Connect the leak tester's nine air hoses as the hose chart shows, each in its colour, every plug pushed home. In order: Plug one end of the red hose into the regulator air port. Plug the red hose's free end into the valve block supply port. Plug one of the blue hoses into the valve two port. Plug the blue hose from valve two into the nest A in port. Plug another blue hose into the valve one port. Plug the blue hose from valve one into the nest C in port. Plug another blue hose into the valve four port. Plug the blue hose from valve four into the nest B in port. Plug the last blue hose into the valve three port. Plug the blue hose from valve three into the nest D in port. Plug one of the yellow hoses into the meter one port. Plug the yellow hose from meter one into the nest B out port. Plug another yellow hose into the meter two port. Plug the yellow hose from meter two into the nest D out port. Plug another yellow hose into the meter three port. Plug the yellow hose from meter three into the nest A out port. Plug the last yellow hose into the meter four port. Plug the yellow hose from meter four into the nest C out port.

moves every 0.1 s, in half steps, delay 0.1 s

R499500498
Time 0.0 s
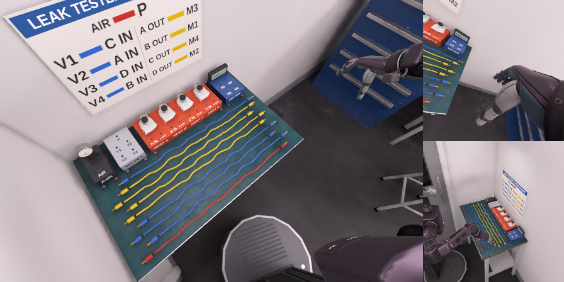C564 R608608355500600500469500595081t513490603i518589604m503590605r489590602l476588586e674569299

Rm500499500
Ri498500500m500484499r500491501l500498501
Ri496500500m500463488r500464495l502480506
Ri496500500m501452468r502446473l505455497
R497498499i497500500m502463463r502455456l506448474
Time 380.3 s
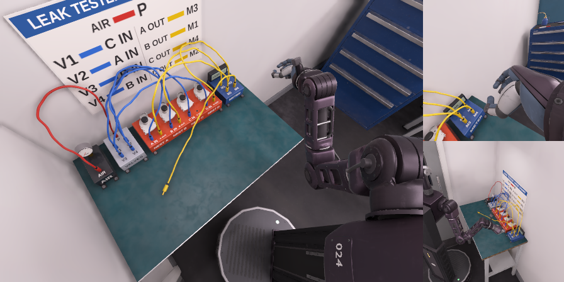C564 R558619380436561546559500581010t514523591i514556592m505536562r491533555l482533550e590640295

R456506496499486498500
R427512494499476498500
R396518488500464496500
R371520478502456495500
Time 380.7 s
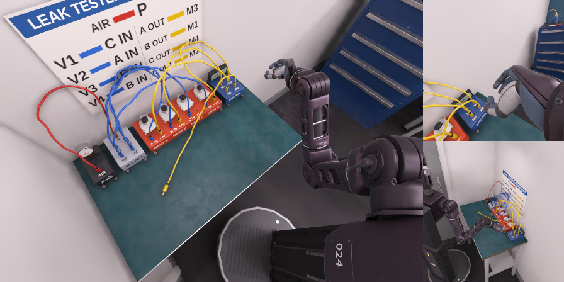C564 R546621379431562537547500588010t514523591i514556592m505536562r491533555l482533550e586640297

R349524463501448493500
R332528445501440493500e470492527
R325532426503434492500e472490530
R326538404507430490500e467490528
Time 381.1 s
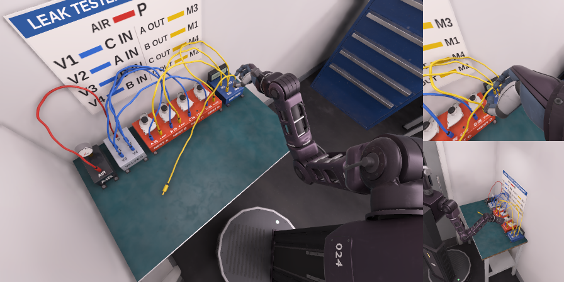C564 R518626372426566514516497599010t514523591i514556592m505536562r491533555l482533550e581640301

R336542386508428488500e464490527
R349550371509428487500e465488529
R368558360509428487500e467486528
R395564357509432485500e470484527
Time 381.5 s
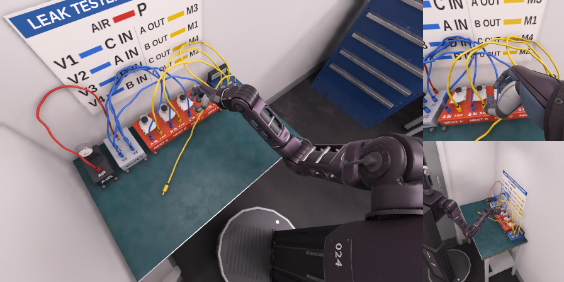C564 R483636349434572481465493594010t514523591i514556592m505536562r491533555l482533550e574638306

R421570360510436484500e472484526
R445576369512442483500e475484522
R466578383512446483500e477486522
R486574401511454486500e481486522
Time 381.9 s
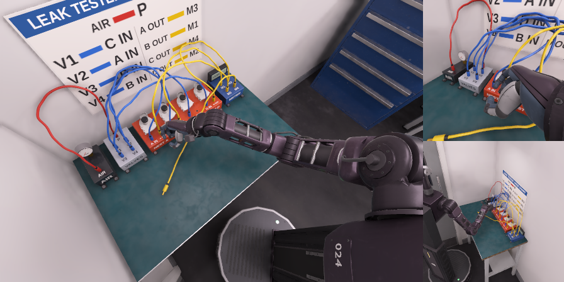C564 R466651319457582461427493568010t514523591i514556592m505536562r491533555l482533550e567635311

R497570418509460487500e486488517
R506560436508468488500e487488515
R510550454507474490500e491490513
R512538468506482493500e493492510
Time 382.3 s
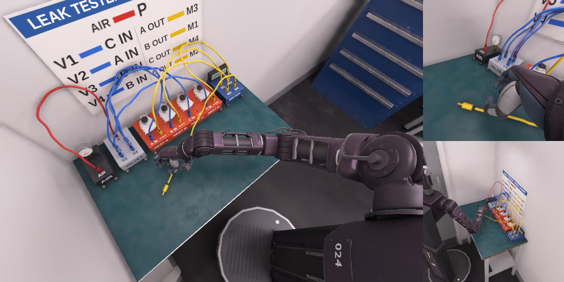C564 R465667301479588458409498541010t514523591i514556592m505536562r491533555l482533550e563632315

R507522481505490496500e496496506
hold
R501500497
R501498497
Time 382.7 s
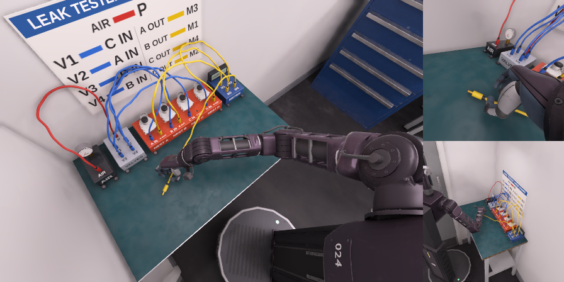C564 R466671298484590459406500535010t514523591i514556592m505536562r491533555l482533550e562631315

hold
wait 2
R497510488499498498500
R494522477499496498500
R490530469
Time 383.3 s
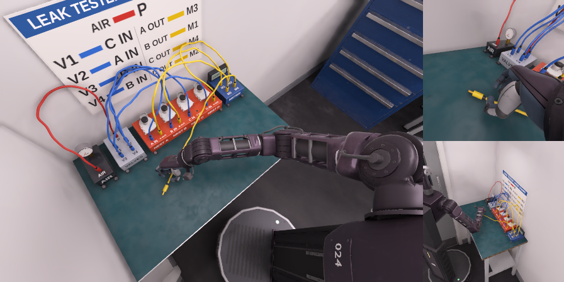C564 R466672297485590459406500535010t514523591i514556592m505536562r491533555l482533550e562632315

R490534469500498500500
R494534481
R498530490
R500518496
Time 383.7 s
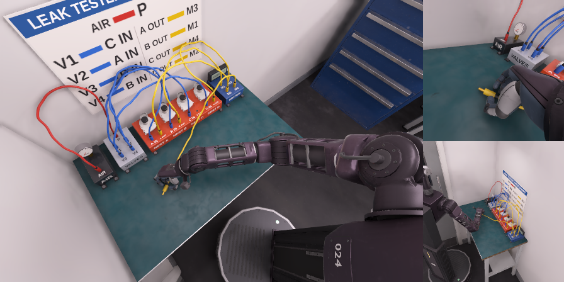C564 R464679292486590458406501533010t514523591i514556592m505536562r491533555l482533550e559634310

hold
Rm500501500
hold
hold
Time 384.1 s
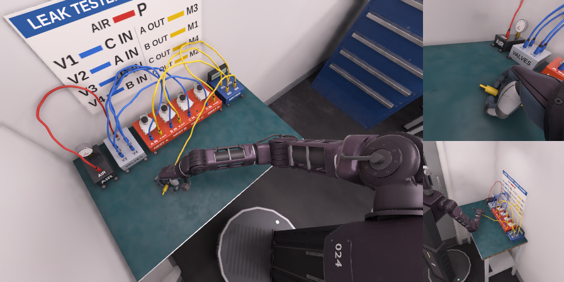C564 R464681291486590458406501533010t514523591i514556592m505536562r491533555l482533550e559634310

hold
hold
R499502498t500505500i500495500
R499504498
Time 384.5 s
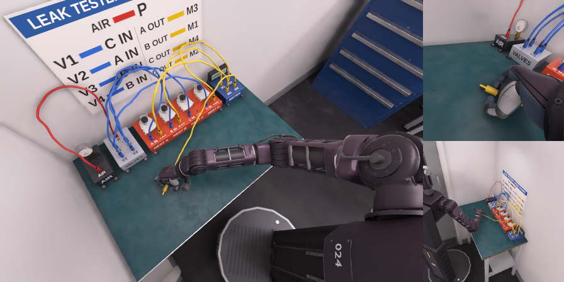C564 R464681291486590458406501533010t514523591i514556592m505537562r491533555l482533550e559634310

Ri501495500
R501504497i501495500
Ri500501500
Rt500497500i500499500
